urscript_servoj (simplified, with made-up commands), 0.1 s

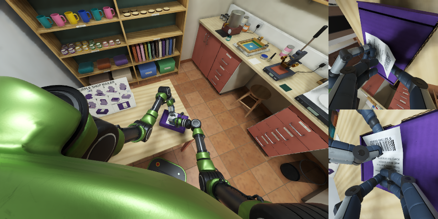R joints -23 4 75 78 -64 73, 467 115 884, 15 57 -81, 15 -82 -55, 0, tips 0 -8 144, 12 2 146, -12 -3 143. L joints 0 18 71 19 -79 -162, 535 121 909, -45 -48 -75, 84 7 -54, 22, tips 0 21 146, 12 -19 146, -12 -19 147. Torso joints 758. Base. Camera 94 25 1747, 47 19 -86, 38 -93 0
right: servoj([-0.3951, 0.0692, 1.3096, 1.3612, -1.1208, 1.2654])
right: rq_move(255)
right: set_thumb([0.000, -0.008, 0.144])
right: set_index([0.012, 0.002, 0.146])
right: set_middle([-0.012, -0.003, 0.143])
left: servoj([0.0047, 0.3202, 1.2454, 0.3367, -1.3743, -2.8267])
left: rq_move(210)
left: set_thumb([0.000, 0.021, 0.146])
left: set_index([0.012, -0.019, 0.146])
left: set_middle([-0.012, -0.019, 0.147])
set_torso([0.758])
set_base([0.000, 0.000, 0.0000])

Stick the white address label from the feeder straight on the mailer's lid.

right: servoj([-0.3995, 0.0747, 1.2787, 1.3678, -1.1118, 1.2438])
right: set_thumb([0.000, -0.007, 0.144])
right: set_index([0.012, 0.001, 0.146])
right: set_middle([-0.012, 0.002, 0.146])
left: servoj([0.0054, 0.3240, 1.2396, 0.3378, -1.3738, -2.8277])
left: rq_move(209)
set_base([0.000, 0.000, 0.0005])
